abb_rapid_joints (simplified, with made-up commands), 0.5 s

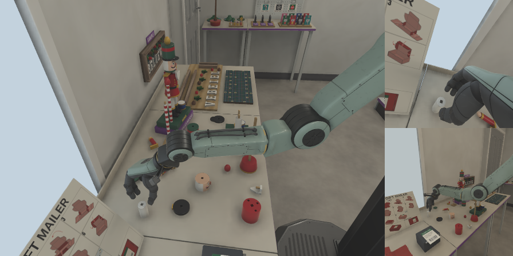R joints -18 35 57 -16 -57 44, 794 209 90, 5 18 -98, 95 -31 0, 44, tips 19 24 149, 31 87 150, 8 87 150, -14 49 79. Torso joints 732. Base. Camera 515 651 739, 18 -77 -61, -98 -20 -3
MoveAbsJ [-17.9,35.4,56.7,-15.8,-57.1,43.8], v10, fine, tool0;
g_MoveTo 43.9;
Set_thumb [19.3,24.3,148.7];
Set_index [30.9,87.3,150.0];
Set_middle [7.6,87.3,149.5];
Set_ring [-13.6,48.5,79.3];
Set_torso [732.4];
Set_base [0.0,0.0,0.0];

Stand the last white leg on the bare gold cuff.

MoveAbsJ [-18.2,36.2,54.7,-16.3,-55.7,44.6], v20, fine, tool0;
g_MoveTo 43.7;
Set_thumb [19.4,23.6,148.7];
Set_index [30.9,86.5,149.9];
Set_ring [-13.6,48.7,78.7];
Set_base [0.1,0.0,0.0];
